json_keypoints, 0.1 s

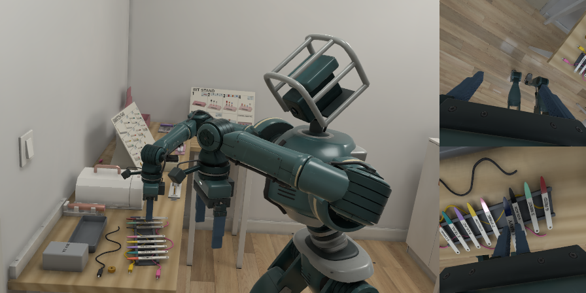R 436 -279 69, 1 0 -100, -21 -98 0, 11. L 411 239 278, 0 0 -100, 0 -100 0, 110. Base. Camera 700 1053 712, -33 -90 -28, -94 32 9
{"right": {"points": [434.6, -279.4, 188.8, 439.4, -264.1, 68.9, 433.0, -294.3, 68.7]}, "left": {"points": [410.7, 239.0, 397.5, 410.8, 174.0, 277.5, 410.6, 304.0, 277.5]}, "base": [0.0, 0.0, 0.000]}

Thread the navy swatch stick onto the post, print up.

{"right": {"points": [404.2, -317.0, 203.7, 409.4, -307.5, 83.7, 401.2, -326.2, 83.7]}, "left": {"points": [410.4, 238.6, 397.8, 410.5, 173.6, 277.8, 410.3, 303.6, 277.8]}, "base": [-0.1, 0.0, 0.000]}
